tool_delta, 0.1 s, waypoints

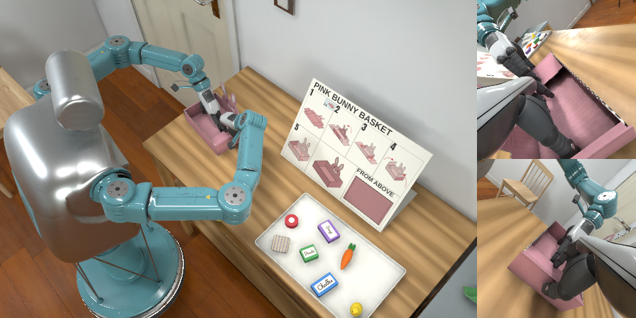R -134 1219 931, -8 99 11, -58 -14 80, 22, tips 15 21 124, 15 72 126, 6 43 74. L -201 1257 1026, 0 100 0, -59 0 81, 73, tips 15 13 122, 15 -107 123, 7 -44 75. Base. Camera 1268, -7 83 56, 100 8 0

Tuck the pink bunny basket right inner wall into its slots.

R499500503502500500498t500502500i500499499m500500500 L500501508501500501485t499495501i501503501m500500501 B500500500
